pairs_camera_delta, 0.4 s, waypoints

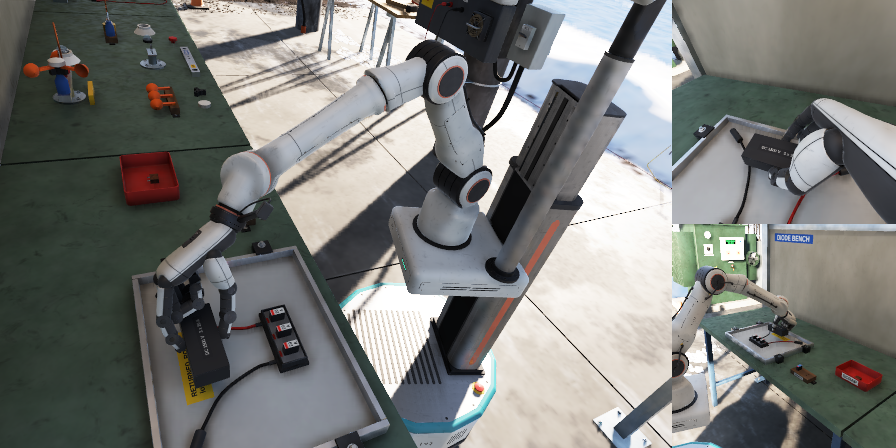R -231 191 747, 13 98 16, -89 19 -41, 31, tips 21 31 176, 22 103 178, 9 62 90, -14 59 81, -31 59 73. Camera 716, 15 -77 -62

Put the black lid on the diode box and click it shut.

position x=+90 y=-33 z=+30 rotation rx=+0.6 ry=+4.2 rz=-3.7 grip=-15 thumb thumb_x=+2 thumb_y=+18 thumb_z=-4 index index_x=+2 index_y=-18 index_z=-4 middle middle_x=+0 middle_y=+0 middle_z=-1 ring ring_x=+0 ring_y=+2 ring_z=-1 little little_x=+0 little_y=+1 little_z=-1
